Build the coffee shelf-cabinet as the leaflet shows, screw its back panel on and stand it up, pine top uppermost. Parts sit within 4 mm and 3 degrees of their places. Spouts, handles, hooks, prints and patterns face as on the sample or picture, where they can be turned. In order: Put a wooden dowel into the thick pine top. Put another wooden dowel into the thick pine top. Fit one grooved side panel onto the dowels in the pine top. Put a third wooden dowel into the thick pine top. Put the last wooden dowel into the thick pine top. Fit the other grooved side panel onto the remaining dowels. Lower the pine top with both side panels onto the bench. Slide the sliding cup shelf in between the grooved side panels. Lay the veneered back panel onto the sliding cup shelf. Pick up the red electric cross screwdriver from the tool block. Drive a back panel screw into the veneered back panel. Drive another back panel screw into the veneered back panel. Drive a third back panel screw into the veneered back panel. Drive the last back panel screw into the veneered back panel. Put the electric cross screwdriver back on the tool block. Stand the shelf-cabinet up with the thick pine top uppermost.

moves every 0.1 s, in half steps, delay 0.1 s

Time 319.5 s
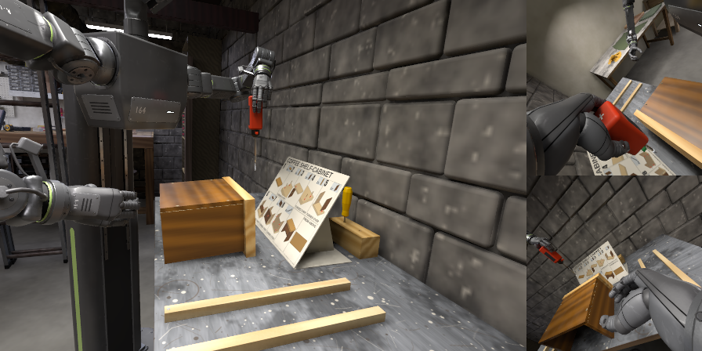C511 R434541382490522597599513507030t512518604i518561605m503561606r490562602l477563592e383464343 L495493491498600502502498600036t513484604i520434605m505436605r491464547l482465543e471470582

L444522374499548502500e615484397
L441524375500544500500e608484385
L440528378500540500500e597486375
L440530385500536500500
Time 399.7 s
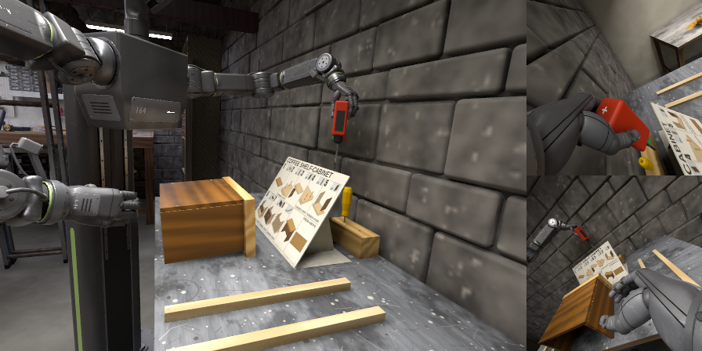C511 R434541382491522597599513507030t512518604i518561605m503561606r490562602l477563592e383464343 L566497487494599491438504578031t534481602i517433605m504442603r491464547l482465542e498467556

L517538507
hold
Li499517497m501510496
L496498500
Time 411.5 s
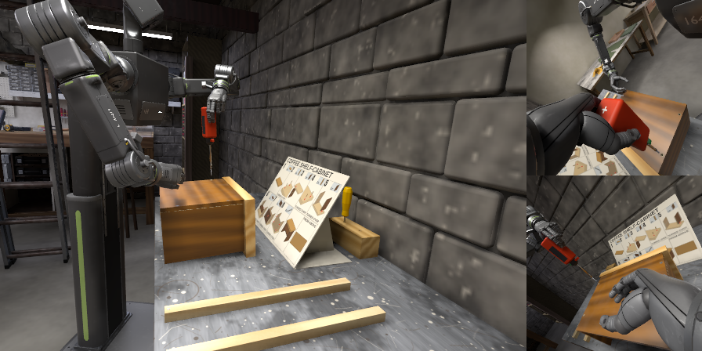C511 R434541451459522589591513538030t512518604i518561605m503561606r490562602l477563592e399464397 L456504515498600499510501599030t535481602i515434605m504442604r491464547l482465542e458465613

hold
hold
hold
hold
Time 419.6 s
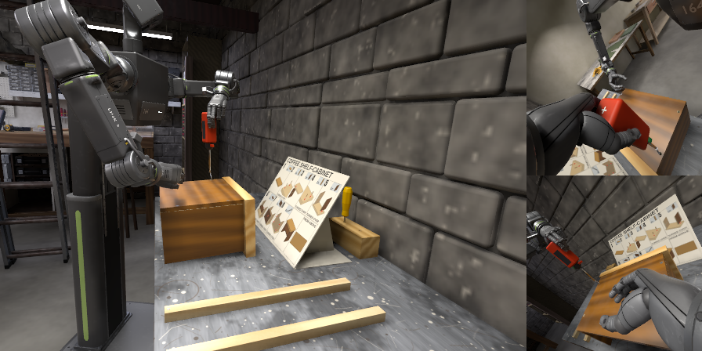C511 R434541451459522589591513538030t512518604i518561605m503561606r490562602l477563592e399464397 L456509516498600498510503599029t536481602i515434605m504443603r491464547l482465542e458468614

L496482503
L495474502
L493470501
L493476501
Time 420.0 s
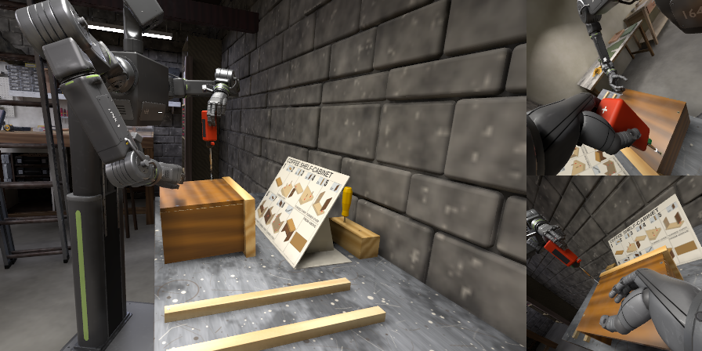C511 R435541451459522589591513538030t512518604i518561605m503561606r490562602l477563592e399464397 L456506516498600498510502599029t536481602i515434605m504443603r491464547l482465542e458467614

hold
hold
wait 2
L498504504
L500508504499500502500
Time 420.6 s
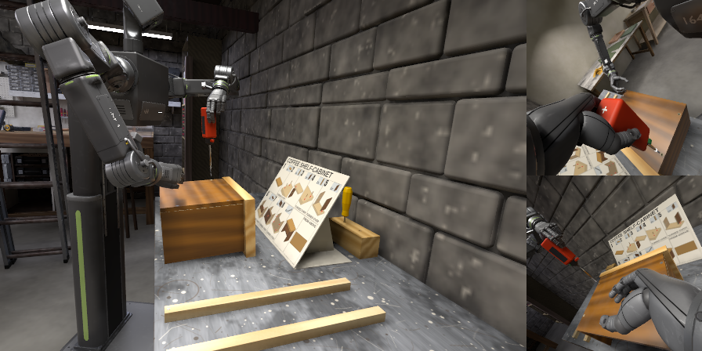C511 R435541451459522589591513538030t512518604i518561605m503561606r490562602l477563592e399464397 L456504516498600498510502599029t536481602i515434605m504443603r491464547l482465542e458465614

L500510504
L500508504
L498504504
L496502503
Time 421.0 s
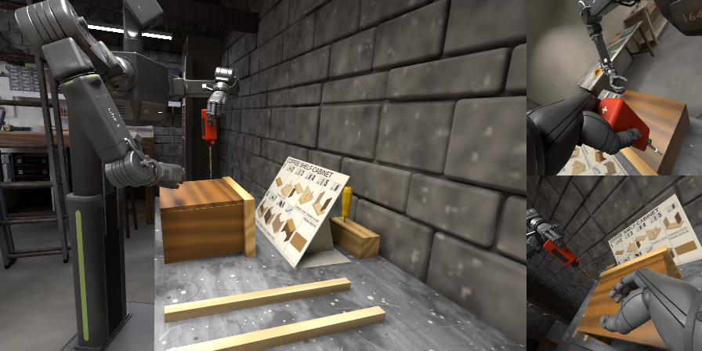C511 R434541451459522589591513538030t512518604i518561605m503561606r490562602l477563592e399464397 L456506516497600498510502599029t536481602i515434605m504443603r491464547l482465542e458467614

hold
hold
hold
L498498504501500498500
hold
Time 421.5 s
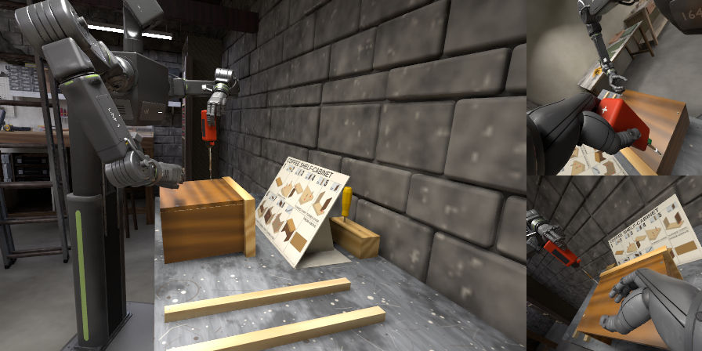C511 R434541451459522589591513538030t512518604i518561605m503561606r490562602l477563592e399464397 L456507516497600498510502599029t536481602i515434605m504443603r491464547l482465542e458467614

hold
L497500501
hold
L497502501
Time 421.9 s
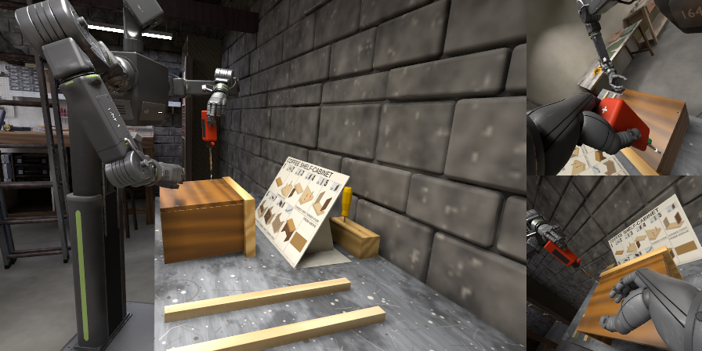C511 R434541451459522589591513538030t512518604i518561605m503561606r490562602l477563592e399464397 L456507516498600498510502599029t536481602i515434605m504443603r491464547l482465542e458467614

L498504504
L498506504
L498506504
L498506504
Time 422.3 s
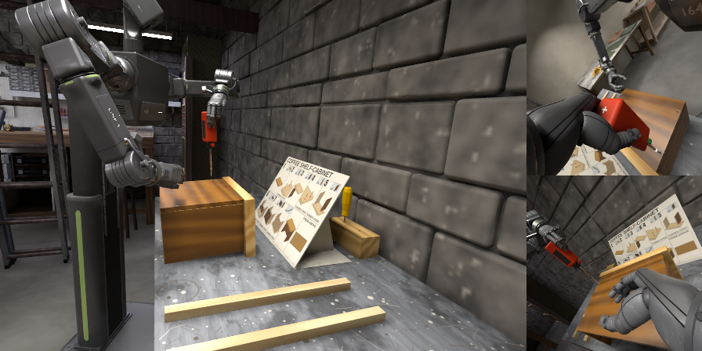C511 R434541451459522589591513538030t512518604i518561605m503561606r490562602l477563592e399464397 L456508516498600498510502599029t536481602i515434605m504443603r491464547l482465542e458468614

hold
hold
hold
hold
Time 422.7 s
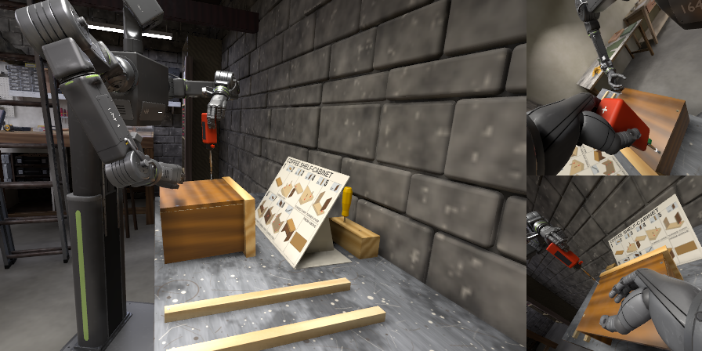C511 R434541451459522589591513538030t512518604i518561605m503561606r490562602l477563592e399464397 L456509516498600498510502599029t536481602i515434605m504443603r491464547l482465542e458468614

L497500501
L498502499
L499504497
L498504499
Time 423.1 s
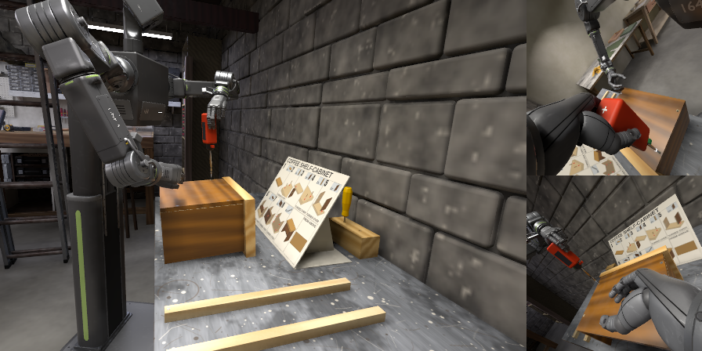C511 R434541451459522589591513538030t512518604i518561605m503561606r490562602l477563592e399464397 L456510516498600498510502599029t536481602i515434605m504443603r491464547l482465542e458468614

L497504501
L496504503
L497504505
L497502505
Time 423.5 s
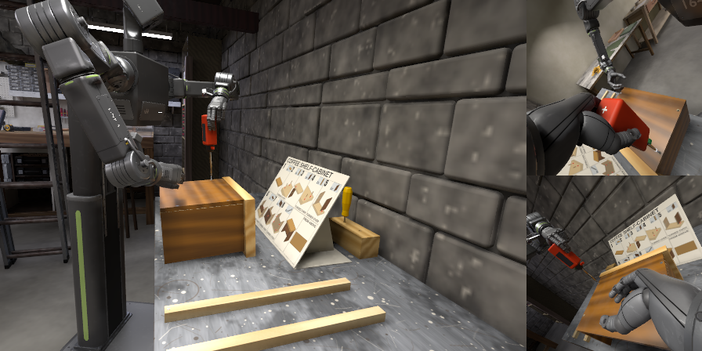C511 R434541451459522589591513538030t512518604i518561605m503561606r490562602l477563592e399464397 L456511516498600498510502599029t536481602i515434605m504443603r491464547l482465542e458469614

hold
hold
hold
L496498503499500502500
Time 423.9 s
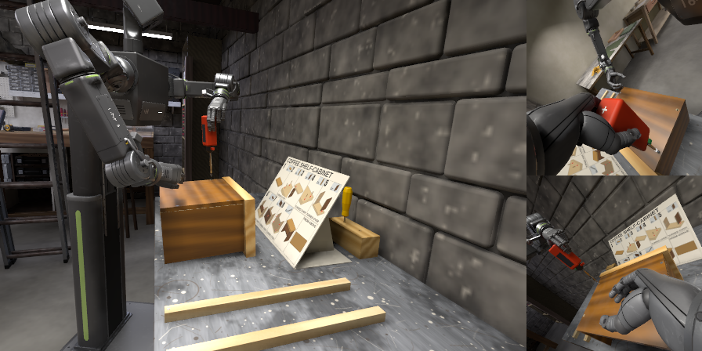C511 R434541451459522589591513538030t512518604i518561605m503561606r490562602l477563592e399464397 L456511516498600498510502599029t536481602i515434605m504443603r491464547l482465542e458469614

L495500504
hold
hold
L498500504
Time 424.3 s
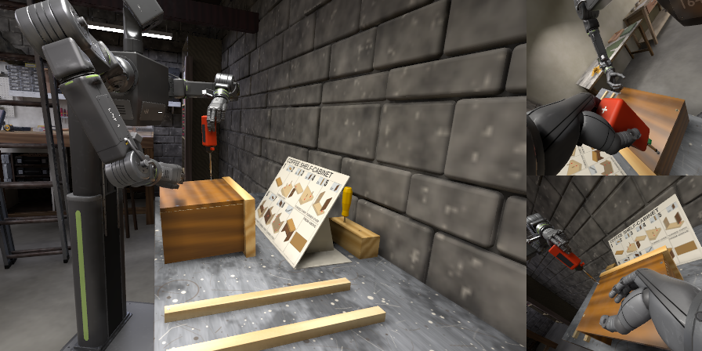C511 R434541451459522589591513538030t512518604i518561605m503561606r490562602l477563592e399464397 L456512516497600498510502599029t536481602i515434605m504443603r491464547l482465542e458470614

L498502504
L498504504e500496496
hold
L499506502
hold
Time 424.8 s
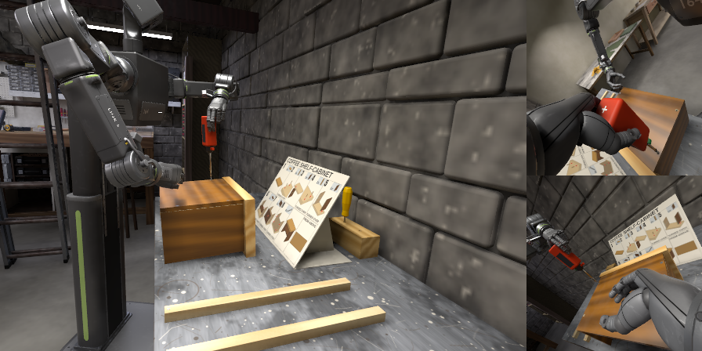C511 R434541451459522589591513538030t512518604i518561605m503561606r490562602l477563592e399464397 L456512516497600498510502599029t536481602i515434605m504443603r491464547l482465542e458469614

L498506504
L498506504t492472491m500508497
hold
hold
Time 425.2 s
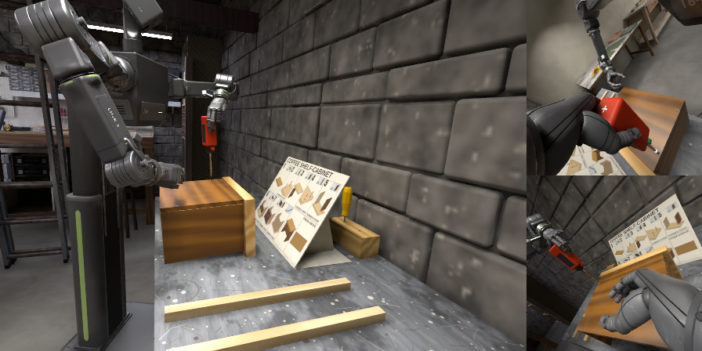C511 R434541451459522589591513538030t512518604i518561605m503561606r490562602l477563592e399464397 L456512516497600498510502599029t537481602i515434605m503443603r491464547l482465542e458469614

hold
L498506504
L498508504
hold
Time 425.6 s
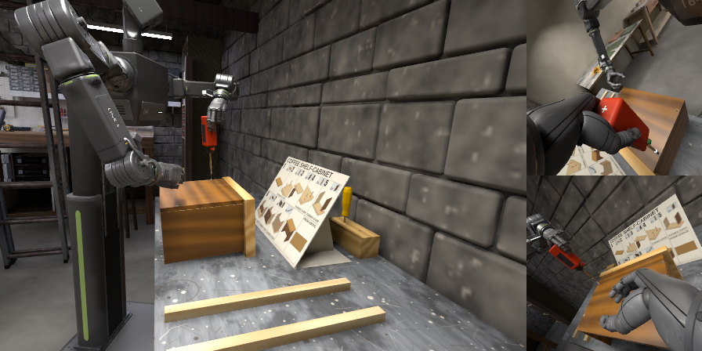C511 R434541451459522589591513538030t512518604i518561605m503561606r490562602l477563592e399464397 L456512516497600498510502599029t537480602i515434605m503444603r491464547l482465542e458469614

hold
hold
hold
hold
